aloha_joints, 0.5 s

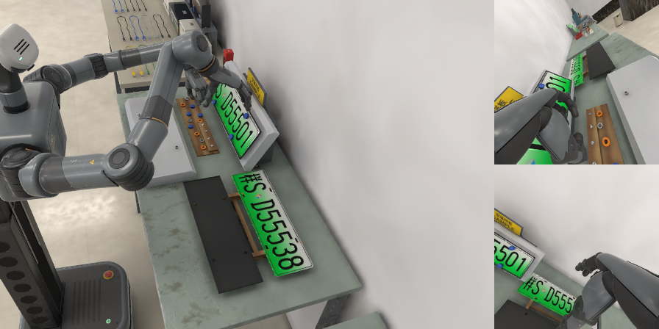R joints 99 49 -57 91 74 -95 61, 629 -53 488, 0 0 -100, 100 0 0, 96, tips 17 -13 122, 29 106 123, 6 107 125, -18 107 121. L joints 35 64 -16 80 99 -82 -52, 604 390 180, 1 -4 -100, -47 88 -4, 16, tips 17 -24 108, 26 -69 109, 6 -44 75, -13 -41 66. Torso joints 720. Base. Camera 388 -1045 1209, 23 69 -69, 97 -23 9
[0.609, 1.122, -0.272, 1.390, 1.732, -1.423, -0.916, 0.17, 0.017, -0.024, 0.108, 0.026, -0.069, 0.109, 0.006, -0.044, 0.075, -0.013, -0.041, 0.066, 1.728, 0.855, -0.998, 1.595, 1.290, -1.661, 1.065, 1.00, 0.017, -0.013, 0.122, 0.029, 0.106, 0.123, 0.006, 0.107, 0.125, -0.018, 0.107, 0.121, 0.720, 0.000, 0.000, 0.000]

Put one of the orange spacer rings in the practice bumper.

[0.544, 0.981, -0.335, 1.251, 1.645, -1.296, -1.077, 0.17, 0.018, -0.024, 0.108, 0.026, -0.069, 0.109, 0.006, -0.044, 0.075, -0.013, -0.041, 0.066, 1.728, 0.856, -0.997, 1.597, 1.290, -1.661, 1.065, 1.00, 0.017, -0.013, 0.122, 0.029, 0.106, 0.124, 0.006, 0.107, 0.125, -0.018, 0.107, 0.121, 0.720, 0.000, 0.000, 0.000]
